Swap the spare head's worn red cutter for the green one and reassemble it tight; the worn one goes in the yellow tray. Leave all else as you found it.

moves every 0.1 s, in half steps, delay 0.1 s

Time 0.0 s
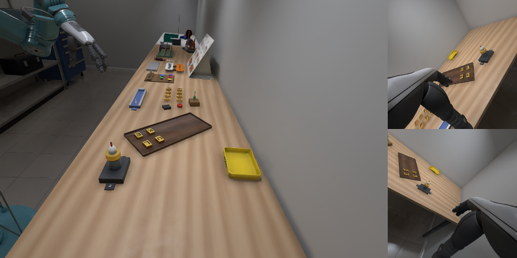C532 R369533317500600500598500479096t515488623i521606624m504606625e333504252 L412550423500600500402500521096t515512623i521394624m504394625e342543466

hold
B502502499
B508507496
B515515492
B523522488
B530528485
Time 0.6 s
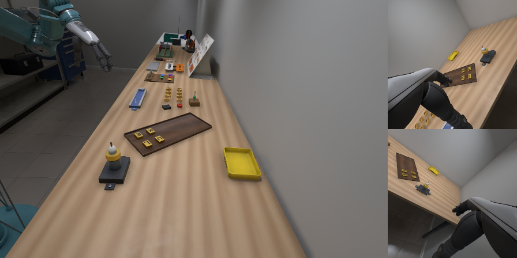C532 R373533318500600500597500477096t515488623i521606624m504606625e335504254 L418550424500600500403500523096t515512623i521394624m504394625e347543468

B536534482
B540538480
B544542478
B547544476
B549545475
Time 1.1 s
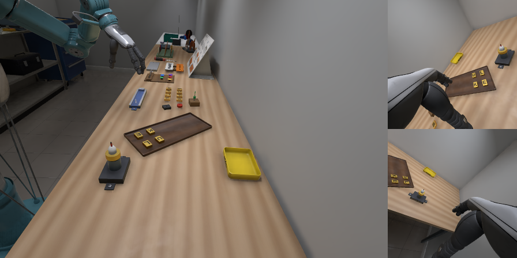C532 R395533326500600500595500470096t515488623i521606624m504606625e351504264 L447550428500600500405500530096t515512623i521394624m504394625e378543476

B549545475
B548545476
B546543477
B542539479
B537534481
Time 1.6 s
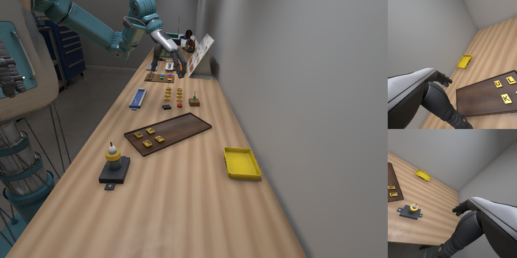C532 R422533333500600500592500461096t515488623i521606624m504606625e373504275 L484550430500600500408500538096t515512623i521394624m504394625e419543484

B531529484
B525524487
B518518491
B511510495
hold
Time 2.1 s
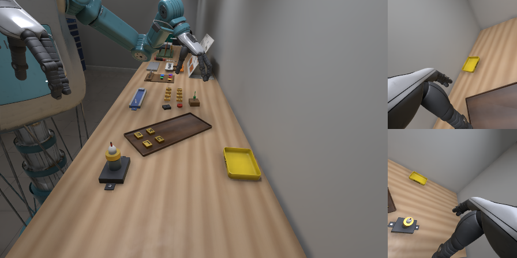C532 R438533336500600500590500457096t515488623i521606624m504606625e387504281 L504551429500600500410500543096t515512623i521394624m504394625e445543487

hold
hold
hold
hold
hold
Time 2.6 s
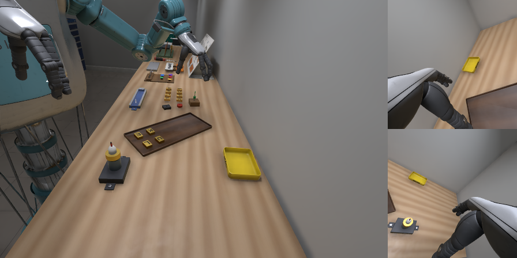C532 R438533336500600500590500457096t515488623i521606624m504606625e388504281 L504550429500600500410500543096t515512623i521394624m504394625e446543487

hold
R503508505500502500500t500504501i500497501m500496500 L493504496500506500500t500497501i500503501m500504500
R511520512500504500500t500509501i500491501m500491500e510494506 L487508489500516500500t500491501i500509501m500509500
R520538522500510500500t500511501i500489501m500488500e523486517 L479512481500524500500t500489501i500511501m500512500
R528552530500516500500t500513500i500488500m500488500e536482528 L473516476500530500500t500489500i500512500m500512500
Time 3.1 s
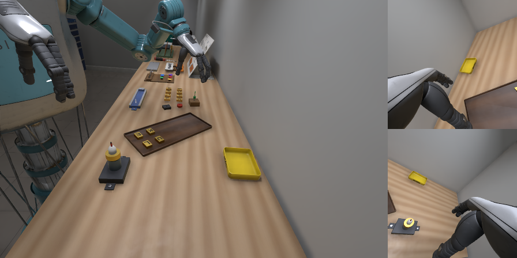C532 R439536337500600500589500455091t515494624i521599626m504600625e389504282 L503551427500600500413500550091t515506624i521401626m504400625e446543487

R537568540500518500500t500512500i500489500m500488500e547482539 L468518473500534500500t500489500i500511500m500512500
R543580545500520500500t500512500i500489500m500488500e555484552 L469518475500536500500t500488500i500511500m500512500
R543584547500522498500t500507500i500490500m500489500e557508562 L471518475498536500500t500487500i500512500m500512500
R543584545500524498500t500506500i500496500m500495500e554534567 L471520475498536500500t500488500i500511500m500512500
R538578542500520500500t500501500i500500499m500499500 L470518473500534500500t500489500i500512500m500512500
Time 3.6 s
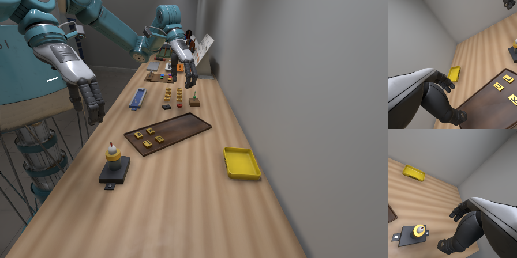C532 R449555348500600500580500440058t515510624i521583626m504583625e401501293 L495556421500600500432500574056t515489624i521418626m504418625e443545488

R532570535500516500500t500509500i500495500m500498500 L468518473500534500500t500490500i500505500m500505500
R520560522501510498500t500501500i500498500m500498500 L468518473500534500500t500498500i500506500m500505500
R509552510501504498500t500506500i500495500m500497500 L468518473500534502500t500498500m500503500
R502536501t500498500i500501500m500499500 L471516475500534502500t500499500m500502500
R500522498i500501500 L473516476500532500500t501488498i500508498m500504499
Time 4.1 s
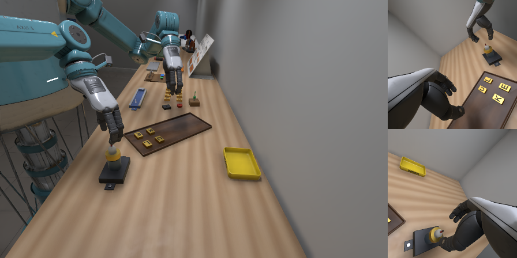C532 R455571354500600500573500432049t515515624i521579625m504580625e408512305 L486561414500600500458500591037t515480624i521429626m504428625e442547488

R500512500 L479512483498524500500t500499500i500501500m500501500
L487508489498516500500t499500500i500499500
L495504495t499504501
L497502497500502500500m500499500
hold
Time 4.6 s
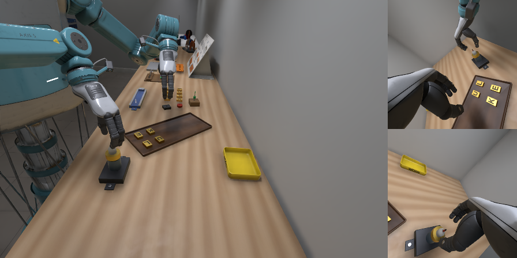C532 R455574354500600500573500432052t515514624i521580625m504580625e408514305 L483563410500600500473500596033t515477624i521430625m504430625e443547486

hold
hold
R498510500
R498522500
R498538500e500514506
R500548500t500503500i500497500m500497500
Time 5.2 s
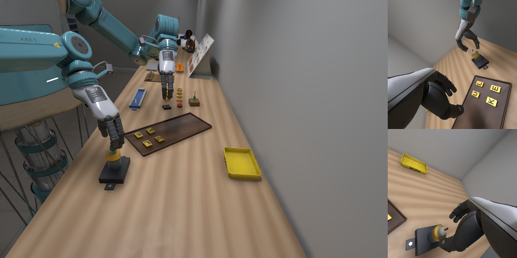C532 R455577354500600500573500432052t515513624i521580625m504580625e408515305 L482563410500600500473500596033t515478625i521430625m504429625e443548486

R500546500t500505500i500495500m500495500
R498538500
R500526502t500505500m500499500
R500520502t501514498i500491499m500496499
R500510500t500502500i500498500m500499500
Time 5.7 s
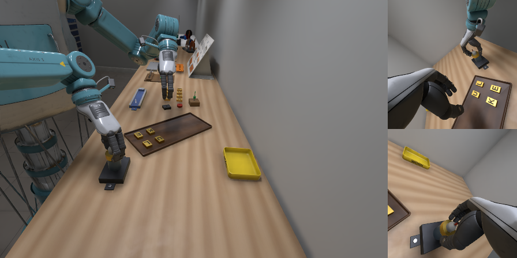C532 R455586354500600500573500432042t515519624i521575625m504576625e407520307 L482563410500600500473500596033t515478625i521430625m504429625e442547486

Rt500498500i500501500
Rt499494500
Rt500501500i500498500m500498500
Rt500504500i500495500m500495500
hold
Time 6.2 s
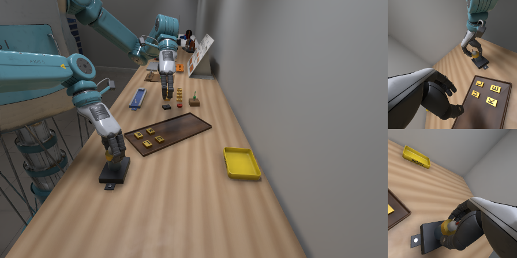C532 R455587354500600500573500432038t515520624i521573625m504573625e407521307 L482563410500600500473500596033t515478625i521430625m504429625e442547486

Rt500504500i500501500m500496500
Rt500506499i500496499m500498499
Rt501520495i499487497m500494498
Rt502529490i499480494m500491496
Rt502527491
Rm500490497
Rt502525492i500482495
Rt502524493i500483496m501491498
Rt501521494i499484496m501492498
R500500500t501519495i499486497m501493498
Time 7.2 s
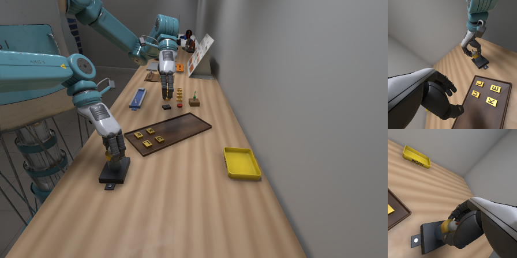C532 R455587354500600500573500432030t516525624i522570625m503570625e407521307 L482563410500600500473500596033t515478625i521430625m504429625e442547486

Rt501517496i499488497m500494498
R500500500500482500500t500514497i499490498
R500500500500452500500t500513497i499491498m500495499e487476466
R500500500500420500500t500512497m501496499
R498500500500400500500i500492498e464456433
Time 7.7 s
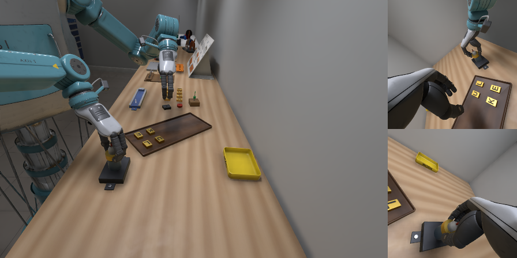C532 R455587354500600500586500450031t515524624i521570625m503570625e406519304 L482563410500600500473500596033t515478625i521430625m504429625e442547486

R498500499500390500500t501514497i500491498
R498500499500386502500t501516496i500489498m500495498e466446447
R498502500500392502500t501518495i499488497m500494498e484434471
R498502500502404501500
R499502502502414501500e533398539
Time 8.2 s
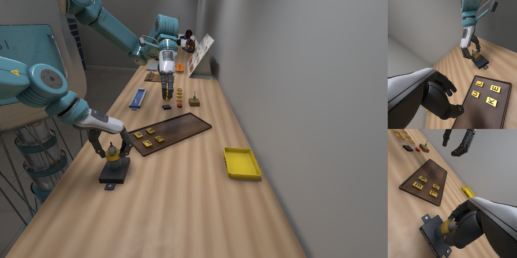C532 R454587354500600499591501542031t515525624i521570625m504570625e399505290 L482563410500600500473500596033t515478625i521430625m504429625e442547486

R498502500502436500500m501493498
R502500500500462498500t502519495i500487497
R508498500501480498500
R504498501502482500500t502520495e521468540
R502498501500482500500t501520495e513482526
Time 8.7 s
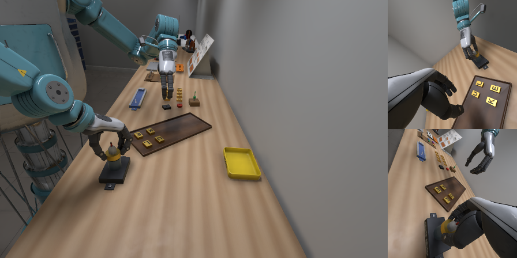C532 R455587354501600501565499576031t516524624i521569625m504569625e406486301 L482563410500600500473500596033t515478625i521430625m504429625e442547486

R500500502499480502500e507494511
R500500500499482502500t499518495i499489497m500495498
R498500500498482500500e501506498
R500500500500482500500t499517495i499490497
R500500500500482500500
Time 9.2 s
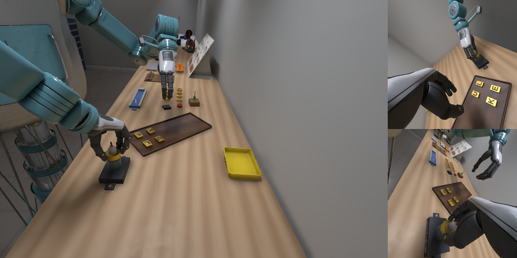C532 R454587354500600500551500586031t515524624i521570625m504570625e408484305 L482563410500600500473500596033t515478625i521430625m504429625e443548486

R500500500500482500500t501518495i500488497
R500500500500482500500t501521495i500486497m500493498
R502500501502460500500t501522494i499485496m501492498e504522501
R501498504502424500500e508550500
R500500502500396500500i499487497m501494498e513576509
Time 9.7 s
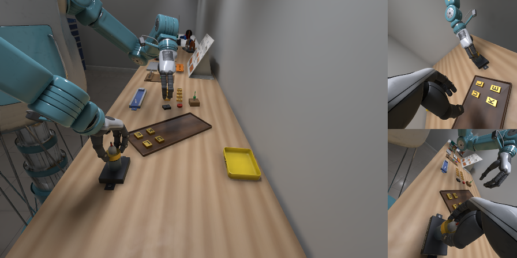C532 R454587354500600501526499597030t515524624i521569625m504569625e408487305 L482563410500600500473500596033t515478625i521430625m504429625e443548486

R502500501498388500500t501520494i500489497e520592528
R502500501498386500500t501519495i500490497m500495498e527594555
R502500500500386500500t501518495e529584579
R502500501500394500500t501517496i499490498e523566591
R500500502500410500500e521550588
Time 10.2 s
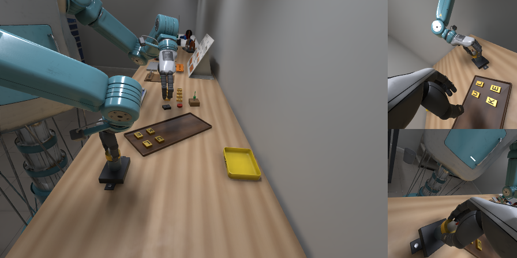C532 R455587354500600500433500574031t515524624i522570625m504570625e414508314 L482563410500600500473500596033t515478625i521430625m504429625e442548486

R500500502500436500500t500509498i499494499m500497499
R500500502500464500500t499500500i500500499m501500500e506518538
R500500502500484500500t500499500i500501500m500501500
Rt500499500i500502500m500502500 L500500500
Rt500498500i500502500m500502500
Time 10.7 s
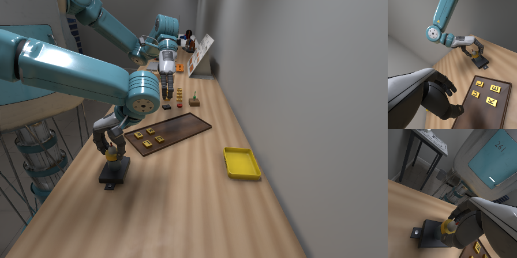C532 R455587354500600500409500542034t516522624i521572625m504571625e416516328 L482563410500600500473500596033t515478625i521430625m504429625e442548486

Rt499498500i500502500m500503500
Rt499494500i500505500m500505500
Ri500504500
Rt500497500
hold
Re502492501
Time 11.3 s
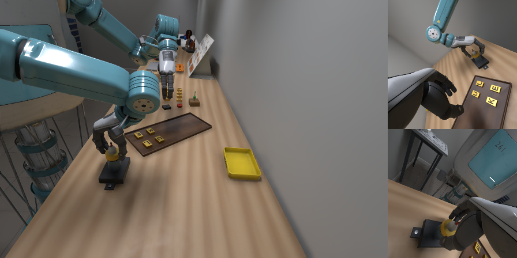C532 R455587354500600500409500542045t515517624i521577625m504577625e416516328 L482563410500600500473500596033t515478625i521430625m504429625e442548486

Re503482505
R500500500e506478509
Re505478511
Re505480511
Re505480513
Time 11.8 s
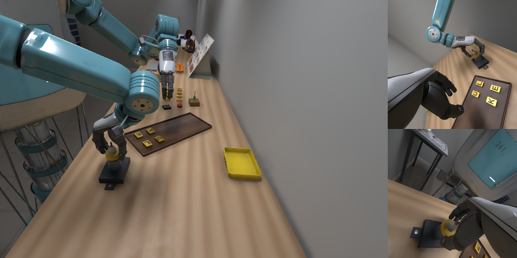C532 R455587354500600500409500542045t515517624i521577625m504577625e417512330 L482563410500600500473500596033t515478625i521430625m504429625e442548486

R500500500500508500500
R500500500500536500500
R498502499500568500500e483492418
R500500498500592500500e464498383
R500498498500606500500
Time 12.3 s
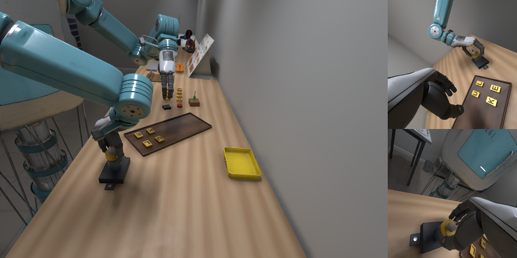C532 R455587354500600500428500569045t515517624i521577625m504577625e417508324 L483563410500600500473500596033t515478625i521430625m504429625e442548486

R500498502502612500500
R500498502502614500500e455450413
R498498500502614500500
R498498500500606500500
R498500500502574500500
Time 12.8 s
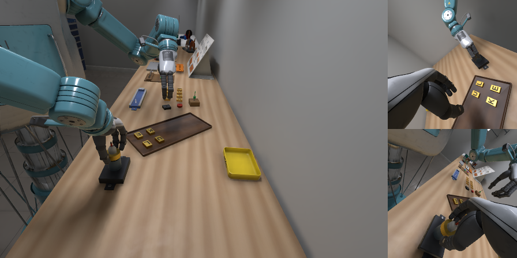C532 R455587354500600500520500598045t515517624i521577625m504577625e406499299 L482563410500600500473500596033t515478625i521430625m504429625e442548486

R502500500502540500500
R502502500500522500500
R500500500500518500500
R500500500500518500500
R500500502500518498500
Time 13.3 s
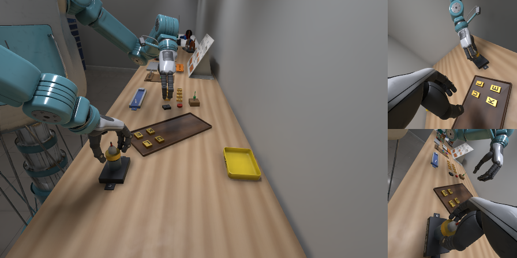C532 R454587354500600500551500586045t515517624i521577625m504577625e405490299 L482563410500600500473500596033t515478625i521430625m504429625e442548486

R500500502500518500500
R500500500500518500500
R500500500500520500500
R500498502500520500500
R502498501500518500500e505486511
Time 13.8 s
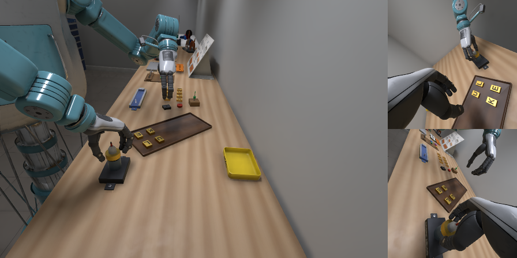C532 R455587354500600500565500576045t515517624i521577625m504577625e407485303 L482563410500600500473500596033t515478625i521430625m504429625e442548486

R502500501500532500500e501494504
R502502500500568500500
R500502498500600500500e500518492
R498500500500612500500e498562476
R498502499499614502500e500600477
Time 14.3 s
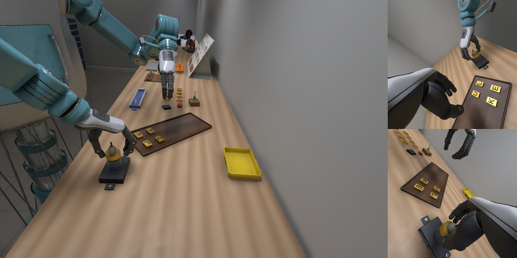C532 R455587355501600501596499529045t515517624i521577625m504577625e408484305 L483563410500600500473500596033t515478625i521430625m504429625e443548486

R500502498500614500500e502626491
R501500498500608500500t500505500i500496500m500495500e506620515
R499500496498594500500t500506500i500495500
R500500498498572499500m500495500
R502500500500542498500t500505500i500495500m500495500
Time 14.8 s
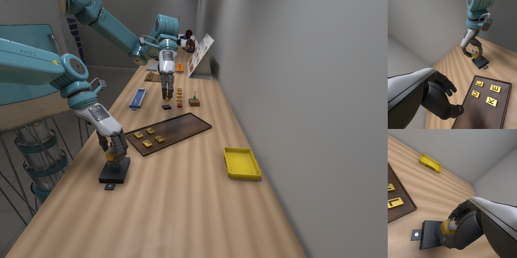C532 R455587354499600500581501442037t515521624i521573625m504573625e409510305 L482563410500600500473500596033t515478625i521430625m504429625e442548486

R502500500500506498500t500501500i499500500m500499500
R502500500500462500500t501510498i499493499m500497499
R500500500500426500500t502524493i499485496m500492497e477470452
R500500498500404500500t503534487i499478493m500489496
R500500498500392500500t502531489i500480494e464450439
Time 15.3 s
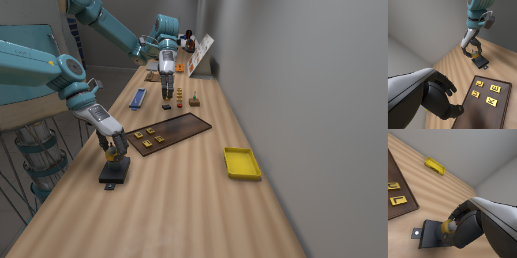C532 R455587355500600500593500462030t516525624i521571625m504570625e408510303 L482563410500600500473500596033t515478625i521430625m504429625e442548486

R501498498500386500500i500480494m501489496
R501498498500386500500t501528490m501489497e478438471
R500500500502394500500t501526491i499483495m501490497
R500500500502404500500t500523493i498485496m501492498
R502498500502432500500t500520494i498487497
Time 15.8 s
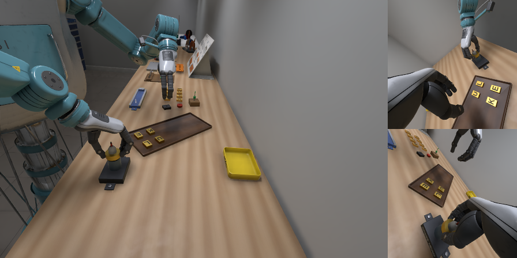C532 R454587354500600500583501555030t516525624i522570625m504570625e402495294 L482563410500600500473500596033t515478625i521430625m504429625e442548486

R504498499502460500500t500518495i499488497m500493498
R504498501502476500500t500517495i500489497
R502498501500480500500t500517496i500490498m500494499e513482526
R502498501500480500500t500516496m501495499e506498509
R502498500500480500500t500518496e501506498
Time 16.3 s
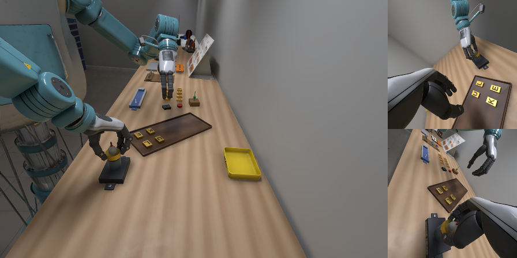C532 R454587354500600500561500580031t516524624i522570625m504569625e407483304 L482563410500600500473500596033t515478625i521430625m504429625e442547486

R502500500500480500500t500517496
R502500500500480500500i499491498m500495498
R502500500500480500500t499515496
R502500500500478500500i499492498e502508500 Le500500500
R502500501500472500500t499514497
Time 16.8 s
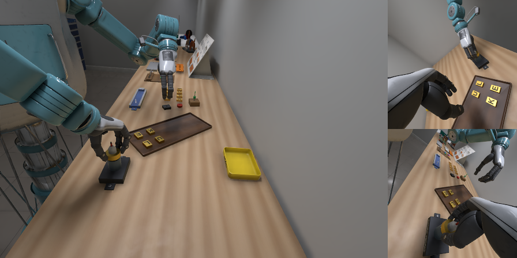C532 R454587354500600500545500589031t516524624i521570625m504570625e408485305 L482563410500600500473500596033t515478625i521430625m504429625e442548486

R503498503500442500500t499515496i500491498e506534500
R503498503500408498500t499516496i500490498e508566498
R502500501500390498500t499518496e516590512
R502498500500386500500t499518495i499492498e523592540
R502500500500386500500t499517496e530586569
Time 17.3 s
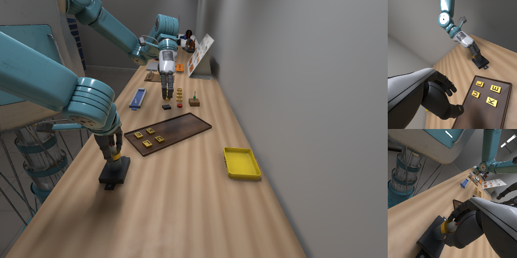C532 R455587354500600500477500597031t516524624i522569625m504569625e410497306 L482563410500600500473500596033t515478625i521430625m504429625e442548486

R502500501500390500500t499516496e529572590
R503498503500402500500e523558591
R501500504500420500500t499512497i500493498m501496499
R501500504500450500500t500504499i500497499m500499499e507526552
R500500502498476500500t500499500i500501500m500501500
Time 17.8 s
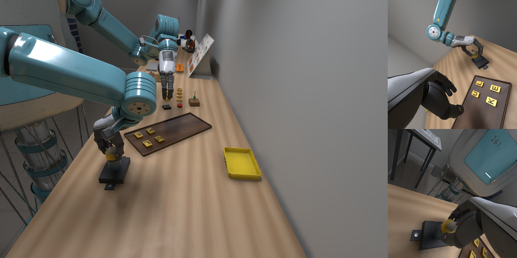C532 R455587354500600500412500547031t516524624i521570625m504570625e416513325 L482563410500600500473500596033t515478625i521430625m504429625e442548486

Rt500499500i500501500m500501500
R500500502500498500500t500498500i500502500m500502500
R500500502t499498500i500502500m500503500
Rt499494500i500505500m500506500
Rm500504500
Rm500503500
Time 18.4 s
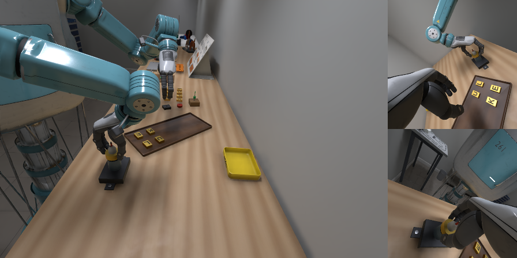C532 R455587354500600500409500542038t516521624i521574625m504574625e417515329 L482563410500600500473500596033t515478625i521430625m504429625e442548486

hold
hold
Re502488501
Re503478505
Re504476509
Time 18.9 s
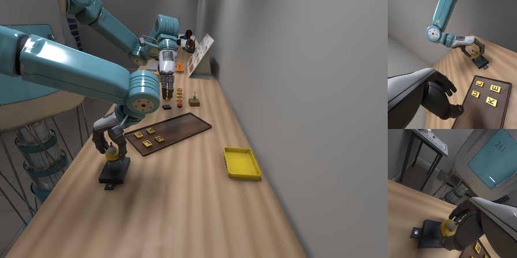C532 R455587354500600500409500542045t515517624i521577625m504577625e417515329 L482563410500600500473500596033t515478625i521430625m504429625e442548486

Re505478511
Re503480514
Re504482515
R500500500500520500500
R498500500500552500500e490488438
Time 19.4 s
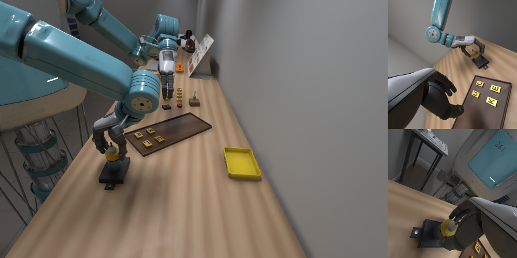C532 R455587354500600500410500543046t515517624i521577625m504577625e418509332 L482563410500600500473500596033t515478625i521430625m504429625e442548486

R498500499500582500500e474494393
R500500498500602500500e457498373
R500498500501612498500
R500496502501614498500e451460399
R499498502502614500500
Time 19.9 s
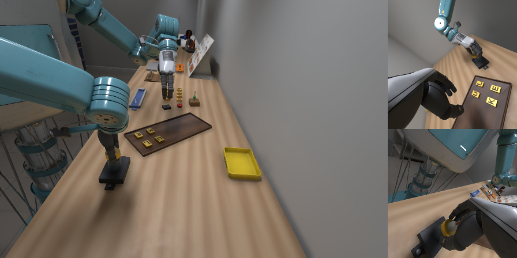C532 R455587354500600499470501595046t515517624i521577625m504577625e411506308 L482563410500600500473500596033t515478625i521430625m504429625e442548486

R499500502502614500500
R498500500502590500500
R500498500502552500500
R502500500502528500500
R502502500500520500500
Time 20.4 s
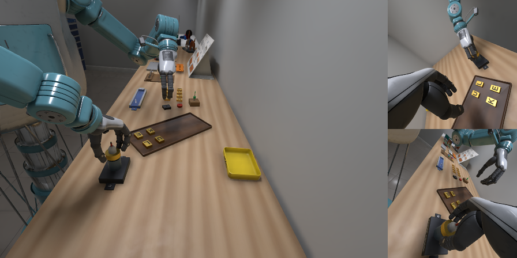C532 R455587354500600500543500590046t515517624i521577625m504577625e405492298 L482563410500600500473500596033t515478625i521430625m504429625e442548486

R500500500500518500500
R498500500500516500500
R500500500500518500500
R500500502500518500500
R500500500500518500500
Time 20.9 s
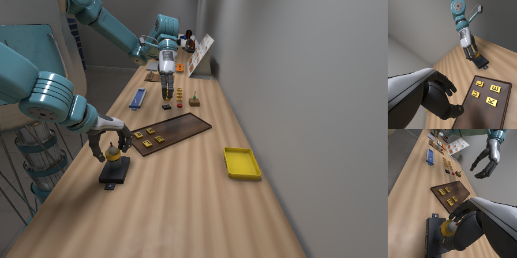C532 R454587354500600500558500582046t515517624i521577625m504577625e406487300 L482563410500600500473500596033t515478625i521430625m504429625e442548486

R500500500500518500500
R500498502500518500500
R500498502500518500500e505486513
R502500501500536500500e501494504
R502502500500572500500e500502500
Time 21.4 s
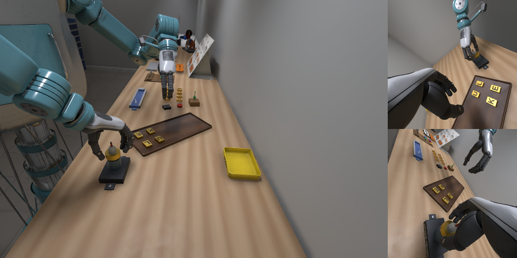C532 R455586355500600501571499570046t515517624i521577625m504577625e407483305 L482563410500600500473500596033t515478625i521430625m504429625e442547486

R500502498500602500500e499526488
R498500500500612500500e498564476
R498502499498614500500e500602477
R500504498500614502500e502628493
R501500498500608500500t500506500i500495500m500495500e506620517
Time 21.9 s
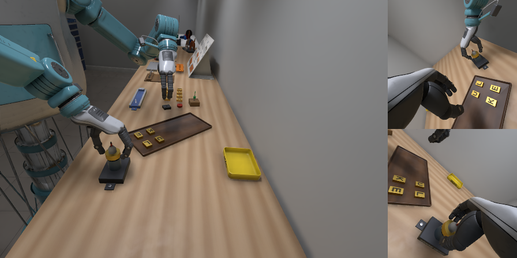C532 R455587355500600500599500487046t515517624i521577625m504577625e407494302 L482563410500600500473500596033t515478625i521430625m504429625e442548486

R501500496498594500500
R500500498498568499500t500506500i500495500m500495500
R502500500500538498500t500505500i500495500m500495500
R502500500500500498500t500501500i500499500m500498500
R500500500500458500500t501511498i499492499m500496499e490480476
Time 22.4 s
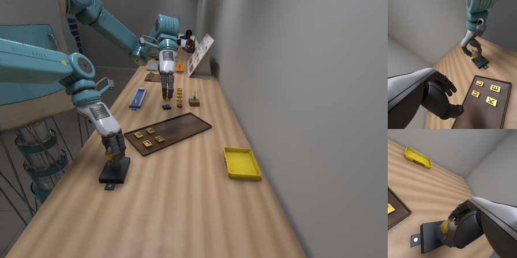C532 R455587354500600500574500433034t515523624i522572626m504571625e410513308 L483563410500600500473500596033t515478625i521430625m504429625e442548486

R500500500500424500500t502524492i499484495m501493497
R500500500500402500500t503532488i499479493m501490496e468456440
R500500500500390500500t502529490i499481494
R500500500500386500500t502529490i499481494m500490497e467448451
R500500500502388500500t502528491i499481495
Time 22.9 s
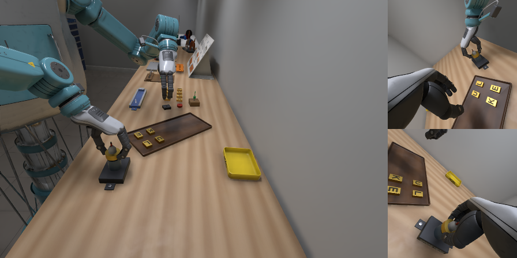C532 R455587354500600499600500503030t516525624i521570625m504570625e404505297 L482563410500600500473500596033t515478625i521430625m504429625e442548486

R500500500502396501500t502526492i499483496m501491498
R500500500502408500500t501523493i500485496m501492498
R502498500502434500500t501521494i500486496m501493498
R502498501500462500500t501518495i500488497m501494498
R502498501500478500500t501517496i499489498
